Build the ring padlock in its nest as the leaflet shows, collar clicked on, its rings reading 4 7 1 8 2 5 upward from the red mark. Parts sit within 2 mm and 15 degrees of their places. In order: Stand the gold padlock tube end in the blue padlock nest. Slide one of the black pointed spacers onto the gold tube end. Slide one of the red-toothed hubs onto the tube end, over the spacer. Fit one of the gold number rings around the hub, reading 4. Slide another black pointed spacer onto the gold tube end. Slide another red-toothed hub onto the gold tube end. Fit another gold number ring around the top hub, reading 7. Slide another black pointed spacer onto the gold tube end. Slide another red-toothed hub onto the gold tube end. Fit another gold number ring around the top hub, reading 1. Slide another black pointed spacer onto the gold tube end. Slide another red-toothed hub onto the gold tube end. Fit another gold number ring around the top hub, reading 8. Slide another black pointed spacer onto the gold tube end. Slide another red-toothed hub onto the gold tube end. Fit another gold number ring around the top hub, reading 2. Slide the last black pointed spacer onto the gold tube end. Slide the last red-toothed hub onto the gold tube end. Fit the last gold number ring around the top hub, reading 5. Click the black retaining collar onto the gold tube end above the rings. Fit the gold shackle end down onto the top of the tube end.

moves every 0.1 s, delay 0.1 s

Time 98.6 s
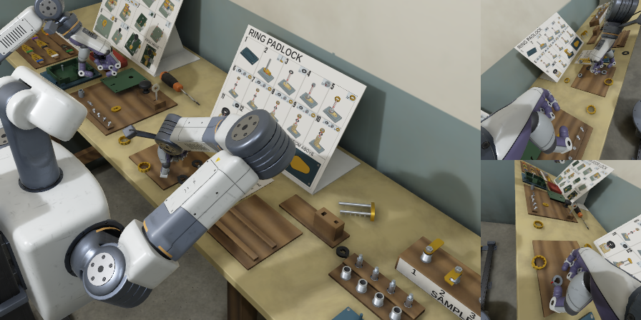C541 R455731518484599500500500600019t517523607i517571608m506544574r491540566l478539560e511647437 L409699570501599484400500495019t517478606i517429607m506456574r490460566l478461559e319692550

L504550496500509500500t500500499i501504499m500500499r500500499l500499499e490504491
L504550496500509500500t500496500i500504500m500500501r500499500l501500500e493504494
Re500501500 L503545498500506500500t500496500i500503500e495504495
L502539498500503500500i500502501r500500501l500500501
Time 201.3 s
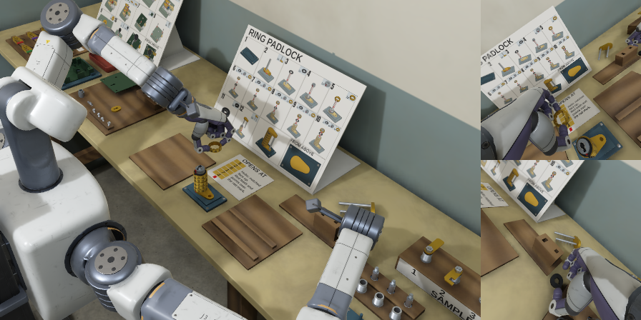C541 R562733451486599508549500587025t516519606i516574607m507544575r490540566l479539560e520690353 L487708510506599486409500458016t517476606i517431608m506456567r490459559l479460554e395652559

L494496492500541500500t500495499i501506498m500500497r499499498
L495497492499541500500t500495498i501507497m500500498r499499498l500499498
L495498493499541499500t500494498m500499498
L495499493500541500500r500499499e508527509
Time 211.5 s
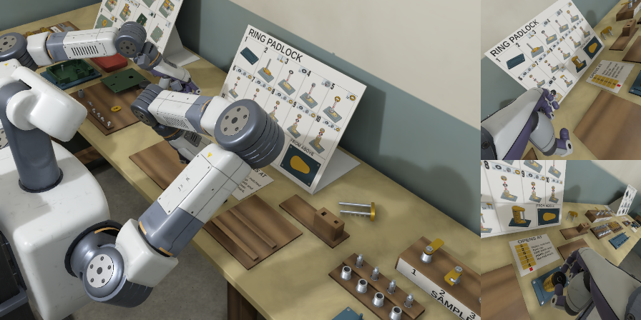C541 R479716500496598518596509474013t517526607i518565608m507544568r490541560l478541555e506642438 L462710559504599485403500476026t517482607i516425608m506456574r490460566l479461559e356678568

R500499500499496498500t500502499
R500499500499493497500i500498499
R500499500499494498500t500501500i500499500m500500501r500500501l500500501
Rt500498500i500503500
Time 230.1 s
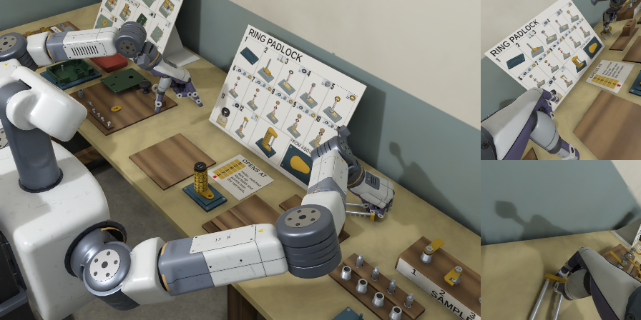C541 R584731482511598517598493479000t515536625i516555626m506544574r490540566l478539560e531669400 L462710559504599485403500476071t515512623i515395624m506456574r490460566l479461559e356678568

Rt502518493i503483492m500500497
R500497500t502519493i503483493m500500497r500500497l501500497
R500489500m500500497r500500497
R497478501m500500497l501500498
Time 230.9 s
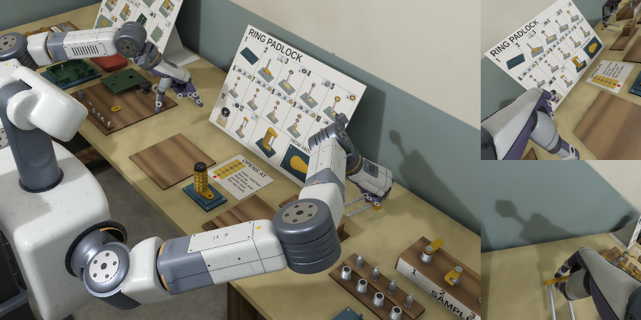C541 R580720483511598517598493482000t511538624i517554626m506544567r490540559l479539554e529664399 L462710559504599485403500476071t515512623i515395624m506456574r490460566l479461559e356678568

R490496503501476500500
R488498504501470500500
R481498507501468501500i499483492m500501498r499501499l500501499
R476499509500467501500e499506479
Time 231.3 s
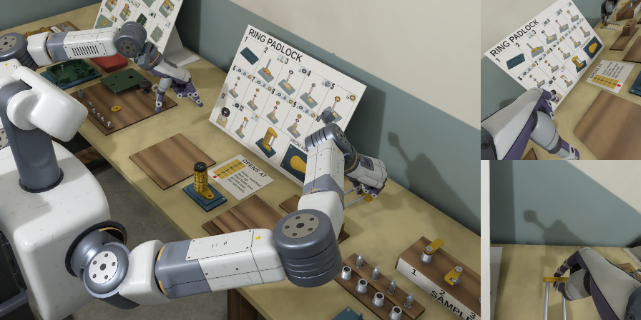C541 R576718485506598520599493509000t514537624i521554626m506544564r490541558l479540552e529666391 L463710559504599485403500476071t515512623i515395624m506456574r490460566l479461559e356678568

R474499510500467500500e499506482
R474500510501467500500t507518493i502483493r500501499l500501499e499506485
R473500510501467501500
R472501510500467501500
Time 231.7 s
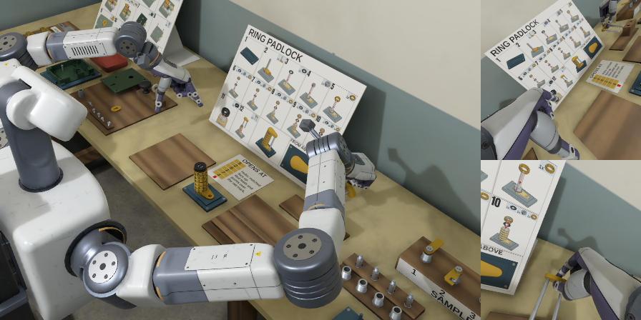C541 R565718490495598520582492556000t516539624i516557626m506545563r490542556l478542551e529669384 L462710559504599485403500476071t515512623i515395624m506456574r490460566l479461559e356678568

R471501509500467501500t504513495r500501499
R471502507500467501500t503511496
R472499509501466501500t501513495i504478491
R474501511500467501500
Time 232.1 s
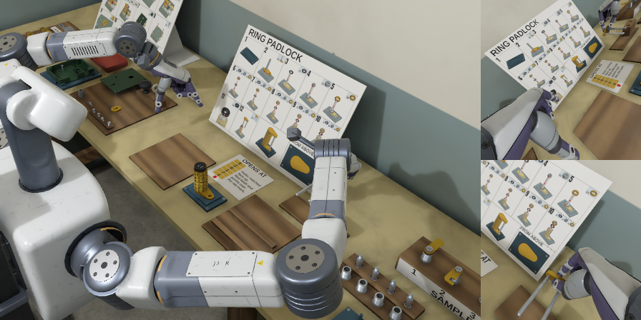C541 R554718493487598516550493586000t520539624i516556626m506545563r490543556l478542551e530674384 L462710558504599485403500476071t515512623i515395624m506456574r490460566l479461559e356678568

R473500513500466501500e506512518
R472500512500466501500t498515495i503480492e506511522
R472499512500466501500e505510525
R472500511500467500500e505510529
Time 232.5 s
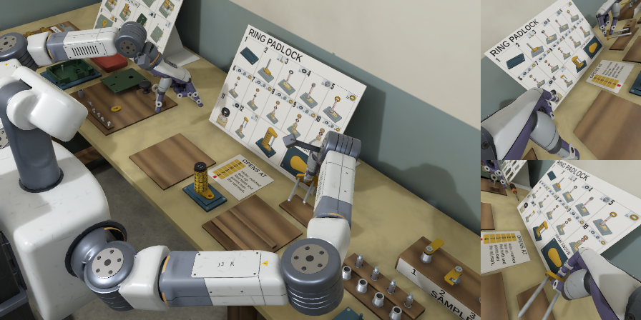C541 R543718497480598508507493600000t520538624i518555626m506545563r490543556l478542551e532679392 L462710559504599485403500476071t515512623i515395624m506456574r490460566l479461559e356678568

R473501512500467500500t498517494e503508530
R472500512500467501500e502507534
R472500512500466501500e500506537
R472500511500467500500
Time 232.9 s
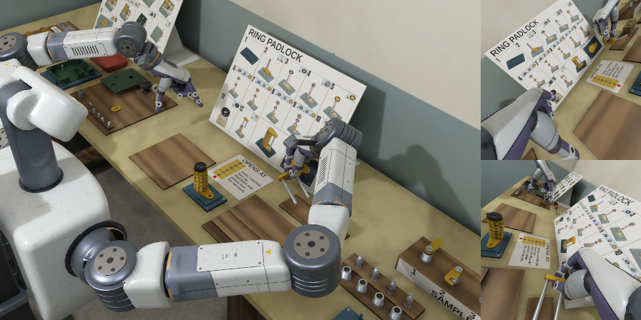C541 R532718502478597499463493593000t517537625i519555626m506545563r490543556l478542551e533682404 L462710559504599485403500476071t515512623i515395624m506456574r490460566l479461559e356678568

R472500511500466500500
R471500512500466500500t503517494
R471500512499467500500e490500545
R471500512499467500500
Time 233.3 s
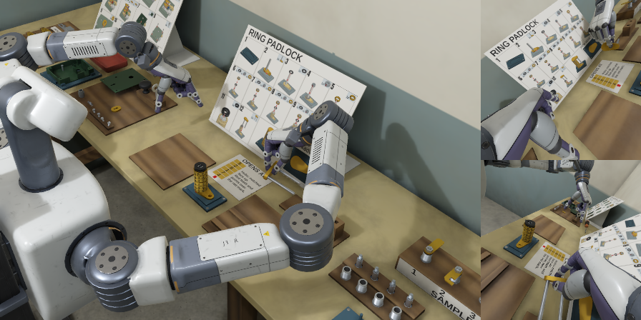C541 R522718505480598491429492571000t516537625i519554626m506545563r490543556l478542551e532683417 L462710559504599485403500476071t515512623i515395624m506456574r490460566l479461559e356678568

R472499511499467500500
R473500510499467501500
R478501509499468500500e480500545
R483501507500468500500e478496541
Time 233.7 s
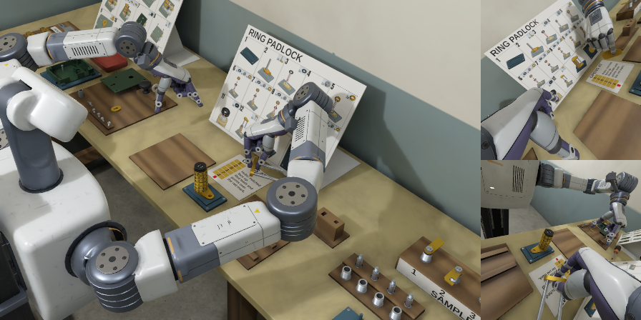C541 R510719509487597481404492527000t517537625i519554626m506545563r490543556l478542551e525684439 L462710559504599485403500476071t515512623i515395624m506456574r490460566l479461559e356678568

R486500505500470500500
R486502505499476500500
R482508507499484499500
R480514507500492499500
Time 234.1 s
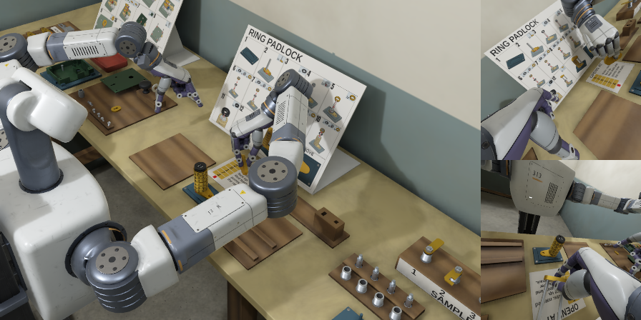C541 R505719512494597477401492491000t517537625i519554626m506545563r490543556l478542551e517684451 L462710559504599485403500476071t515512623i515395624m506456574r490460566l479461559e356678568

R485519505500497500500
R492518502
R498511501
R500504500
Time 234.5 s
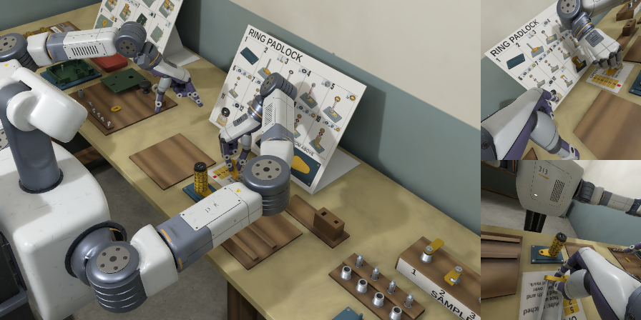C541 R499726513496597477401492486000t517537625i519554626m506545563r490543556l478542551e517687452 L462710559504599485403500476071t515512623i515395624m506456574r490460566l479461559e356678568

Rt503518493
hold
hold
hold
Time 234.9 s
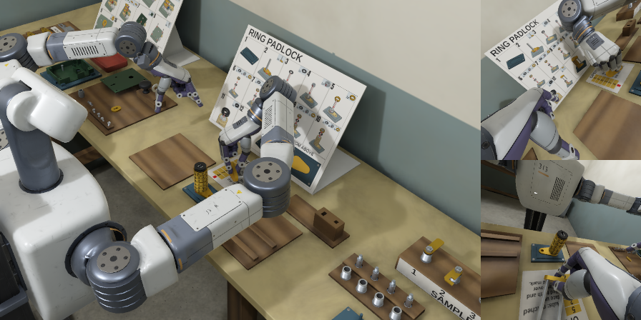C541 R500727513496597477401492486000t517537624i519555626m506545563r490543556l478542551e517687452 L462710559504599485403500476071t515512623i515395624m506456574r490460566l479461559e356678568

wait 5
Rt504517494
hold
hold
hold
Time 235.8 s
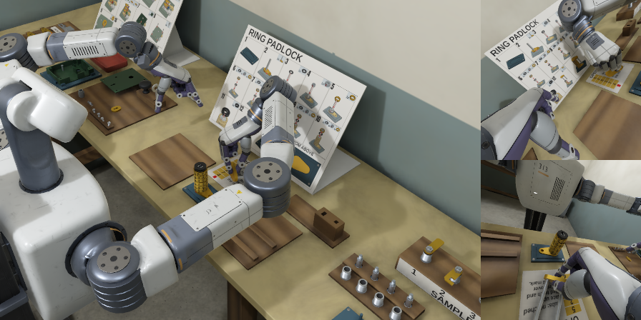C541 R500727513496597477401492486000t518537625i519555626m506545563r490543556l478542551e517687452 L462710559504599485403500476071t515512623i515395624m506456574r490460566l479461559e356678568

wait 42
R500502500
R500504500
R500506500
R500505500
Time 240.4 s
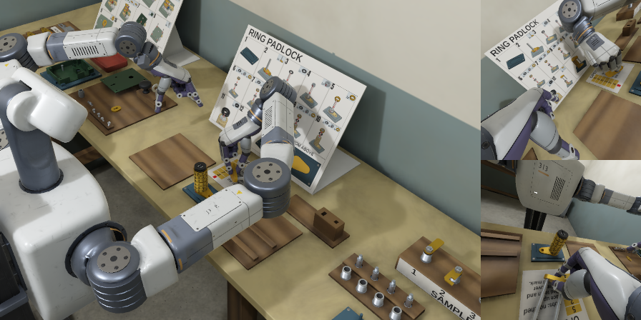C541 R500728513496597477401492486000t518537625i519555626m506545563r490543556l478542551e517688452 L462710559504599485403500476071t515512623i515395624m506456574r490460566l479461559e356678568

R499505500
R499504500t501517494i501481491
R500503500
R500502500
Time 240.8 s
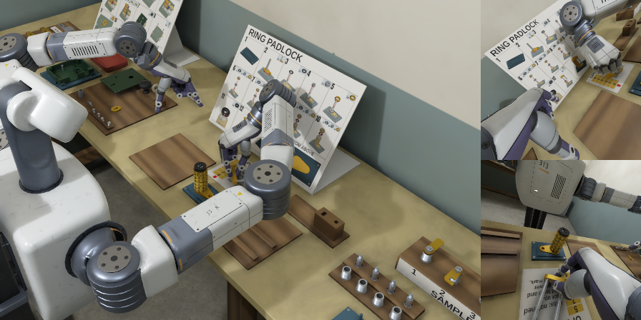C541 R499730513496597477401492486000t518537625i516554626m506545563r490543556l478542551e517689452 L462710559504599485403500476071t515512623i515395624m506456574r490460566l479461559e356678568

hold
hold
R501500500
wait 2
R500500500
Rt500516494i503482492
hold
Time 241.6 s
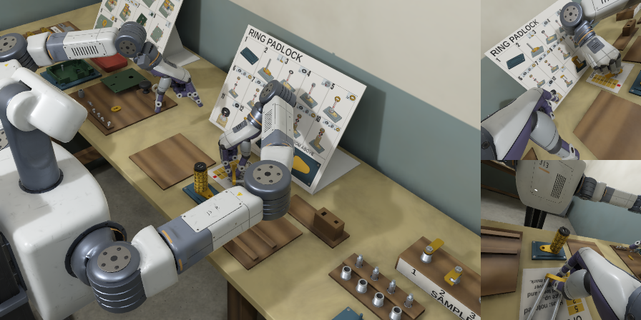C541 R499730513496597477401492486000t518537625i516554626m506545563r490543556l478542551e517689452 L462710559504599485403500476071t515512623i515395624m506456574r490460566l479461559e356678568

Rt500515495i502483493
Rt500507498i498491497
Rt500499500i497500500
Rt501497500i499502500
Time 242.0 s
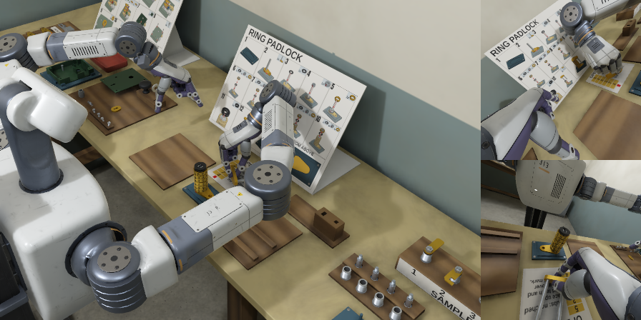C541 R500730513496597477401492486000t518537625i518555626m506545563r490543556l478542551e517689452 L462710559504599485403500476071t515512623i515395624m506456574r490460566l479461559e356678568

Rt501496500i499504500
Rt499490500i498512499m500499504r500499502l500499501
Rt498492500i498511499m500498507r500498506l501498505
Rt497495499i498507499m500499505r500499504l500499504
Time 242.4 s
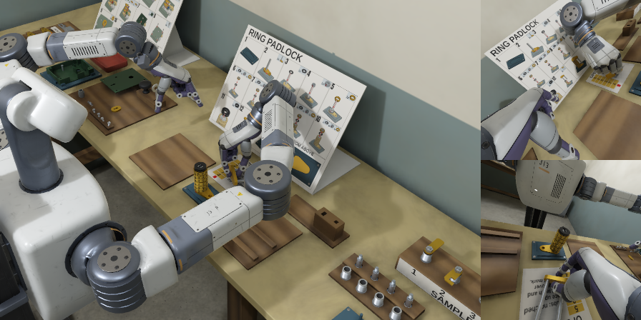C541 R500730513496597477401492486009t518529625i517563626m506544565r490542557l478541551e517689452 L462710559504599485403500476071t515512623i515395624m506456574r490460566l479461559e356678568

Rt498499500i499501500r500498504l501498504
Rm500500502r500499505l501499504
Rl501499504
Rt500501500m500500502
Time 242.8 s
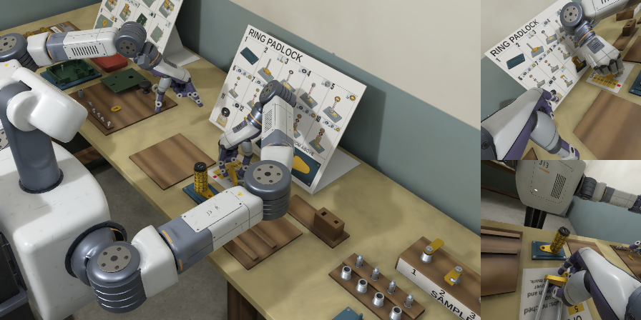C541 R500730513496597477401492486013t515527625i515567626m507543569r490540563l479539557e517689452 L462710559504599485403500476071t515512623i515395624m506456574r490460566l479461559e356678568

Rm500500502r500500502
R500495501m500500502l500500501
R500489502m500500502
R500480504m500500502
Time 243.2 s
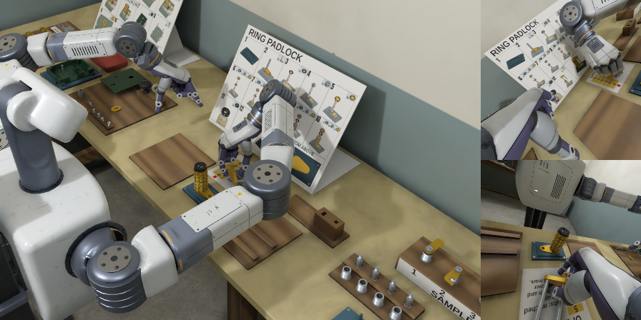C541 R500728514496597477401492486012t515527625i515567626m507543572r490540566l479539560e517688453 L462710559504599485403500476071t515512623i515395624m506456574r490460566l479461559e356678568

R501475504
R501473503m500501502
R500476502
R500484501
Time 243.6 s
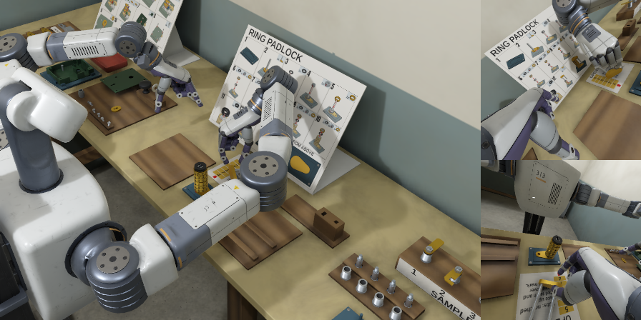C541 R500718515496597477401492486013t516527625i515566626m507543574r490540566l479539560e514684455 L462710559504599485403500476071t515512623i515395624m506456574r490460566l479461559e356678568

R500492501
R500498500
R500500500
hold
hold
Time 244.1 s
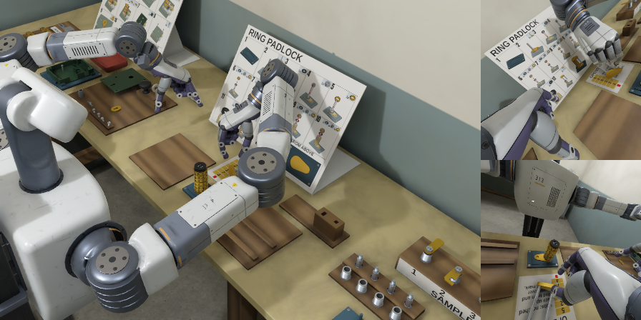C541 R500716515496597477401492486013t516527625i515566626m507544574r490540566l479539560e514683455 L462710559504599485403500476071t515512623i515395624m506456574r490460566l479461559e356678568

hold
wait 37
R500500500499508499500t500501500i500499500
R501501499497516499500e510496486
R502501498495525499500
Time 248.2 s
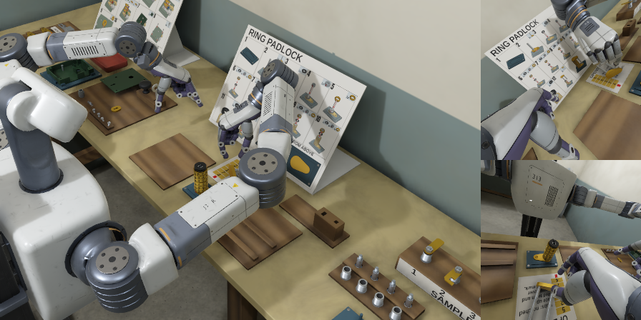C541 R500717515495597476400493496012t516528625i515566626m507544574r490540566l479539560e516683453 L462710559504599485403500476071t515512623i515395624m506456574r490460566l479461559e356678568

R503501497494531499500
R503502497493536500500
R503502496493539500500t499500500
R503502496493541502500e522498457
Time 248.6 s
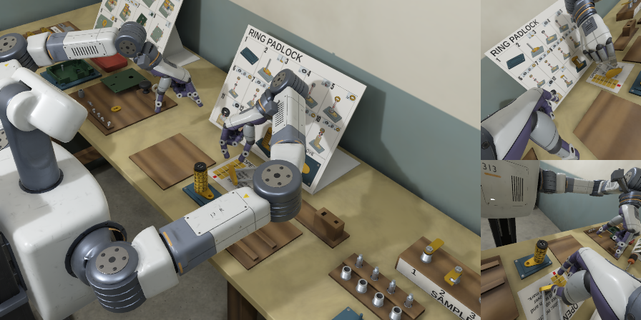C541 R500717514483594472409496541011t515528625i515566626m507544574r490540566l479539560e524683441 L462710559504599485403500476071t515512623i515395624m506456574r490460566l479461559e356678568

R503501496493542503500e520496454
R503502496493543504500e517494454
R503502495494542505500e514493453
R503502495495542506500
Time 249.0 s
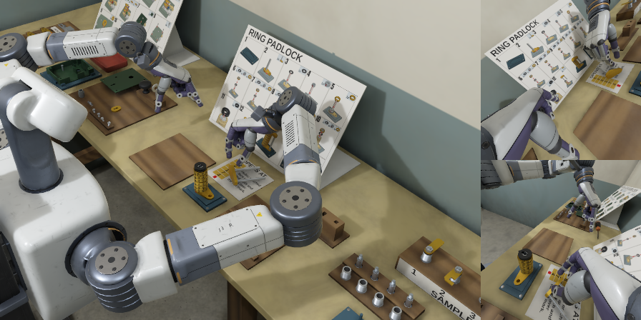C541 R501718513464591478446499584011t515528625i515566626m507544574r490540566l479539560e530681423 L462710559504599485403500476071t515512623i515395624m506456574r490460566l479461559e356678568

R503502494495542507500
R502502494496542507500
R502502494497543508500e500480457
R501502494499543508500e495471461
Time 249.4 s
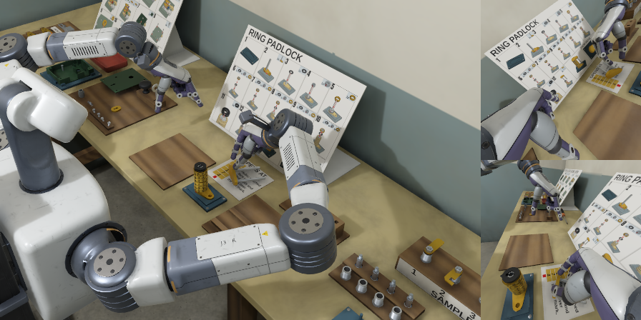C541 R501719511449586498500502600011t515528625i515566626m507544574r490540566l479539560e532676406 L462710559504599485403500476071t515512623i515395624m506456574r490460566l479461559e356678568

R501502494500541508500e490463468
R500502495501535507500e487461479
R500501497501528506500e485461489
R500501498501524505500
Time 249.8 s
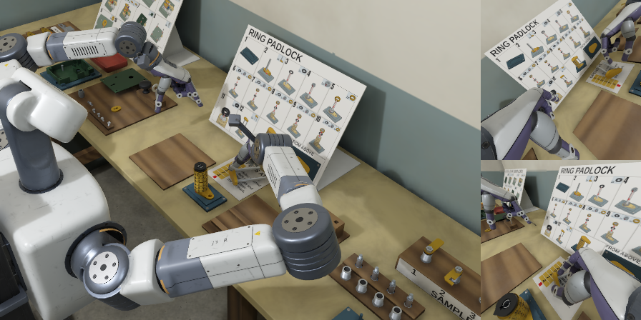C541 R501719510446581525546503589011t515528625i515566626m507544574r490540566l479539560e528662396 L462710559504599485403500476071t515512623i515395624m506456574r490460566l479461559e356678568

R500501497501522504500e479458503
R499501496501521504500e486472501
R499501497501519504500e499498497
R500502498502519503500e510520494
